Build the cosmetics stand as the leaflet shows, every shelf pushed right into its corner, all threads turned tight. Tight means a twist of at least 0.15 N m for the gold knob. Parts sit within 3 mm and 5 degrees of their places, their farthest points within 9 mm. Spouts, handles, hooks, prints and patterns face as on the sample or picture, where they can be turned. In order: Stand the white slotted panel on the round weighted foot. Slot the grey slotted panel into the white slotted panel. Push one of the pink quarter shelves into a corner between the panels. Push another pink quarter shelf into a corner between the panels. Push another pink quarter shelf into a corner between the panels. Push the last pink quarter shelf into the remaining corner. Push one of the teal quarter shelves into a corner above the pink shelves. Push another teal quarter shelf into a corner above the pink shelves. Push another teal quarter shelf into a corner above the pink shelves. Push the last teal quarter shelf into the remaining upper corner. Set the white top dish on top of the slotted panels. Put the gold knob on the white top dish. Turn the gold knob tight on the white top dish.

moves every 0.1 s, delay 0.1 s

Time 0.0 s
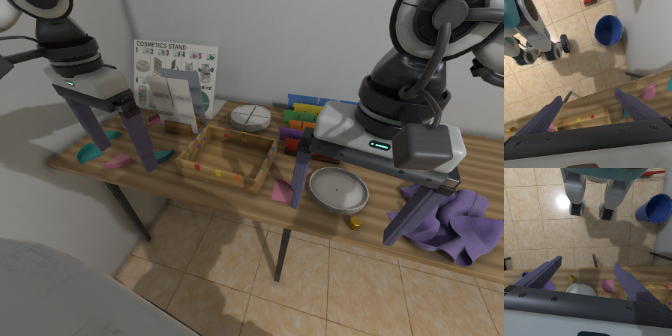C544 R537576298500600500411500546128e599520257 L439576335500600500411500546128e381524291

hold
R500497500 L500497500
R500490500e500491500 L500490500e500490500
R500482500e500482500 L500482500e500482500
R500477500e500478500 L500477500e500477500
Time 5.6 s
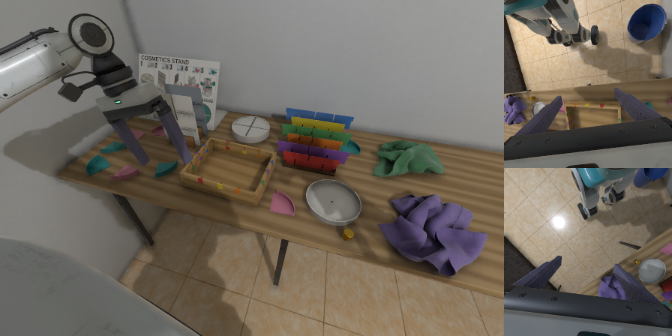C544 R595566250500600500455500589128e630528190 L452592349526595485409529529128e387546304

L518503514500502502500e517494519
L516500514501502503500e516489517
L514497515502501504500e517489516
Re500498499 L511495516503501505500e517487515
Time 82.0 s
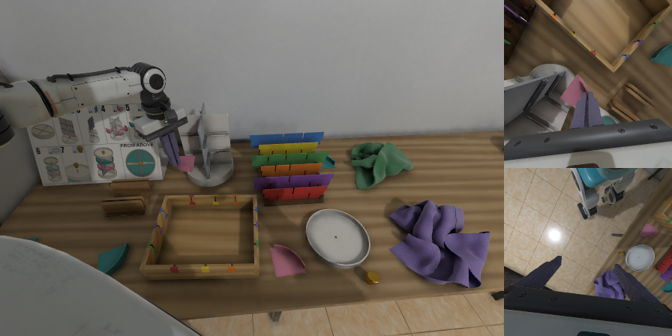C544 R595566250500600500455500589128e630528190 L444620380500600500435500424004e402543317

L506500502
hold
L500500500
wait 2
L504500506
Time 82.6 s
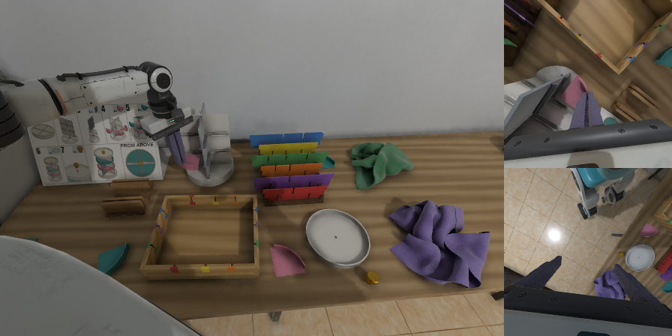C544 R595566250500600500455500589128e630528190 L446620381500600500435500424004e404543319

L508501512
L509502511
L506502507
L503503504499500502500
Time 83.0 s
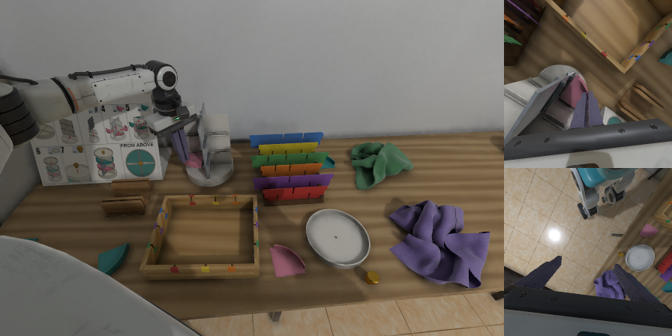C544 R595566250500600500455500589128e630528190 L449620384500600500435500424004e409544321

L502504503497500503500
L502503502497500503500
hold
L502503502
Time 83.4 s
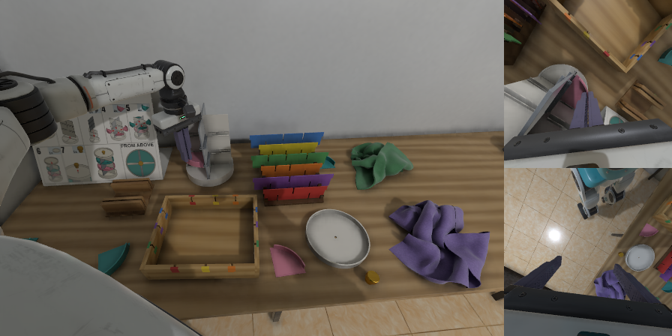C544 R595566250500600500455500589128e630528190 L450621386497600497435496424004e413544324

L504503504499500501500
L505503505498500502500
L505504504
L506505505
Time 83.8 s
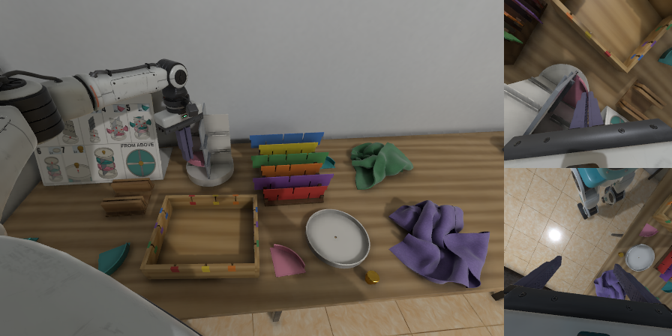C544 R595566250500600500455500589128e630528191 L451621387496600496435494424004e416544326

L508505506499500501500
hold
R501501502 Le508498503
L503506502501501499500
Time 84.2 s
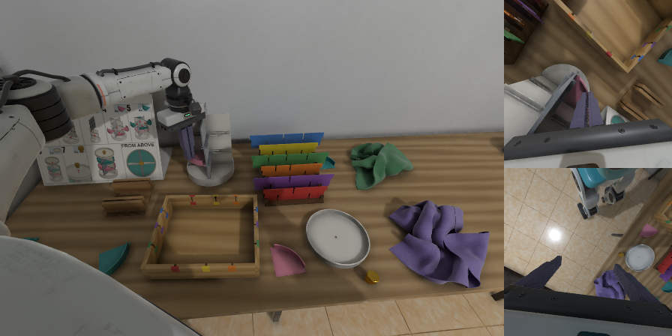C543 R595566250500600500455500589128e630528191 L452620388495600495436493424004e418544327

L499505500502501498500
L498504499503500497500
L499502499504500496500
hold
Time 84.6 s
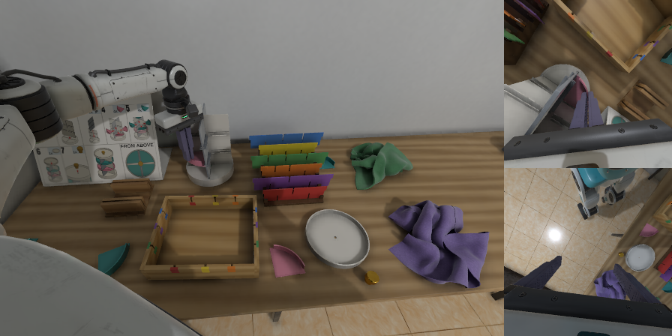C544 R595567250500600500455500589128e630528190 L451621387498600499435498424004e412544324

L499501500501500499500
hold
hold
hold
L499500499500500500518
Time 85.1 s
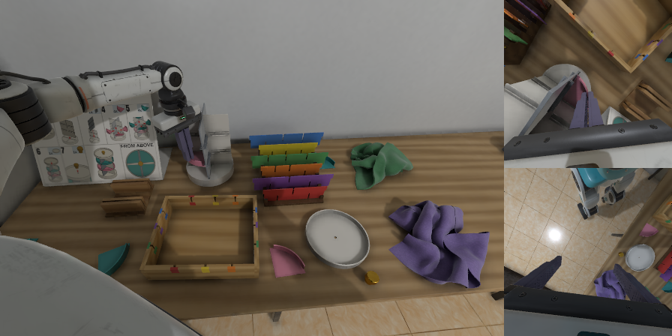C544 R595567250500600500455500589128e630528190 L451621387500600501435501424004e412544323

hold
hold
hold
hold
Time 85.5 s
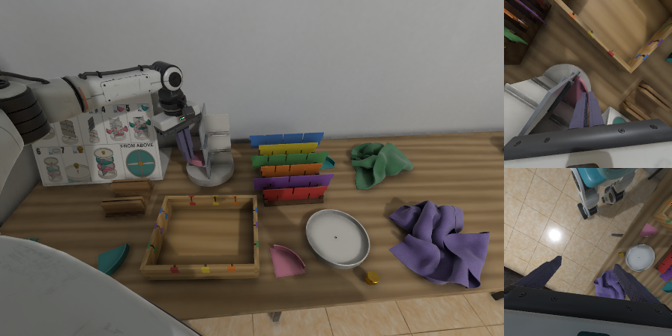C544 R595567250500600500455500589128e630528190 L451621387500600501435501424016e411544323

hold
hold
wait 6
L501495500
L500488499
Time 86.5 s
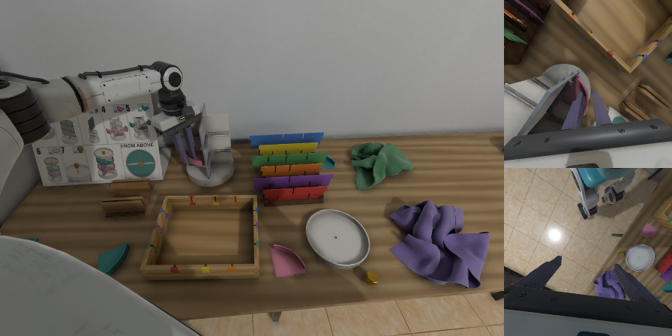C544 R595567250500600500455500589128e630528190 L451621386500600501435501424022e411544323

L498481493
L497477484500499500503
L500479474
L506486466499500500504
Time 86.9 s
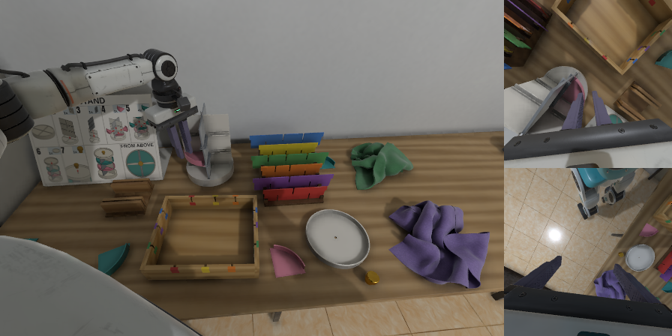C544 R595567250500600500455500589128e630528190 L450612382500600501436501423022e407541321

L520494464499500500500
L533501466499499500504
Re500501500 L539505468e508498506
L541505468499499500500e512498508
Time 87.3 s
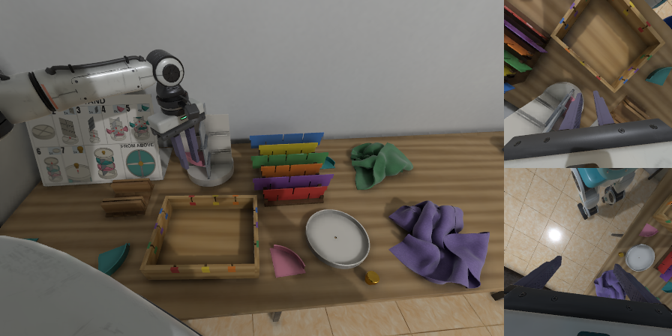C544 R595567250500600500455500589128e630528190 L461610366500600501436501423027e402541318

L540505468e514500509
L540507469499499500503e516502510
L540509470e521502512
L541511470e524503512
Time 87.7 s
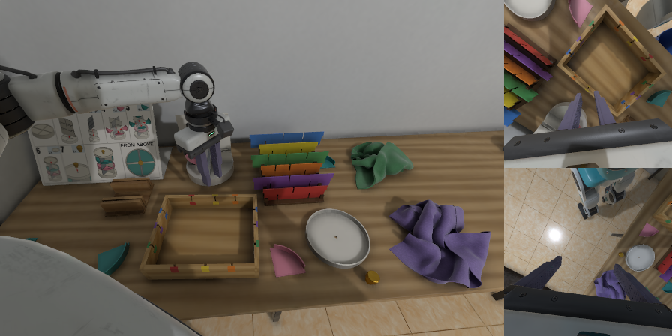C544 R595566250500600500455500589128e630528190 L478612352499600501437500422030e409540322

L540512471500499499500e527503512
L540514472
L540516473499499499500
L540519474
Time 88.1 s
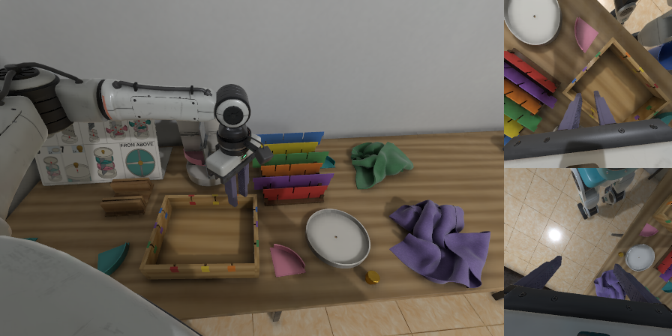C544 R595566250500600500455500589128e630528190 L496618339500600501438500421030e421541327

L540519475
L540519475500499500500
L539520475e541510504
L538519476500499499500e541510501
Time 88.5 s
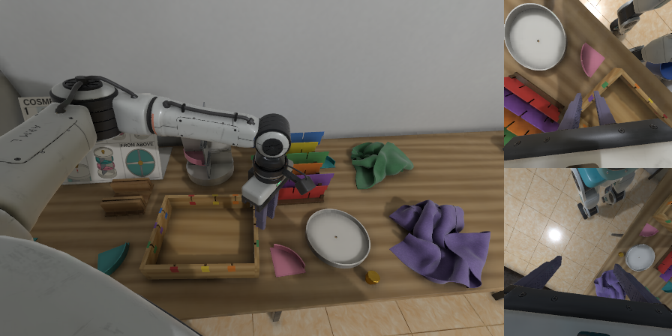C544 R595566250500600500455500589128e630528190 L514627328499600500439499420030e438547331

L534516478e535509499
L528514482
L519510488
L512506493
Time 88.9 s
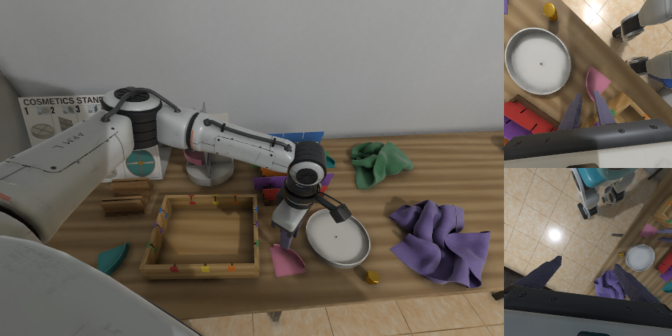C544 R595566250500600500455500589128e630528190 L528634319500600500440500420030e454551331

L505502497
hold
L500500500
hold
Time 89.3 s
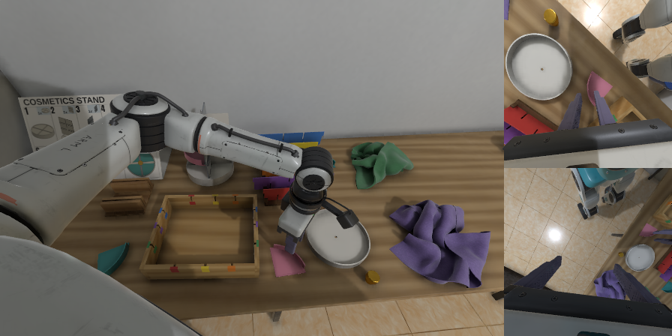C544 R595566250500600500455500589128e630528190 L530635318500600500440500420030e457552330

L500500500
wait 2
L500504500
L501510500
L501516500
L500519500500501500500
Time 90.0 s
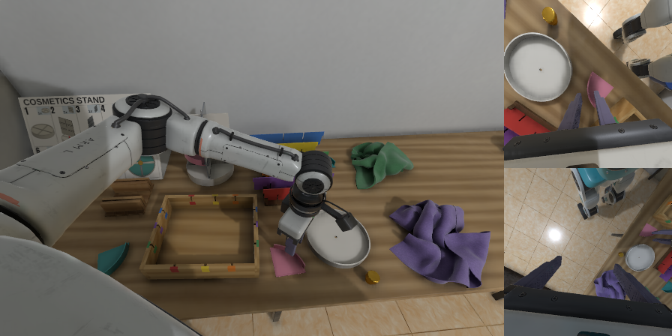C544 R595566250500600500455500589128e630528190 L530638318500600500440500420030e458553330

L500516500
L500511500
L500506500
hold
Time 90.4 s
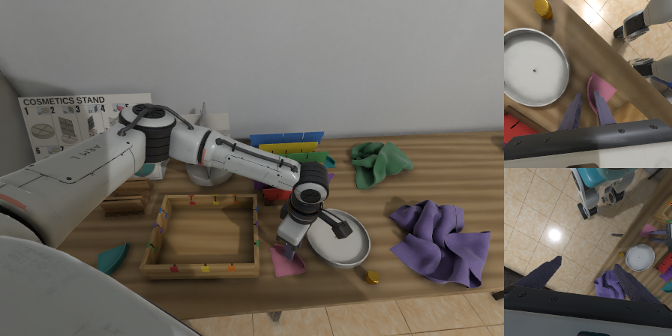C544 R595566250500600500455500589128e630528190 L530644318500600500439500421030e458557329

hold
L500499500500500500470
hold
hold
hold
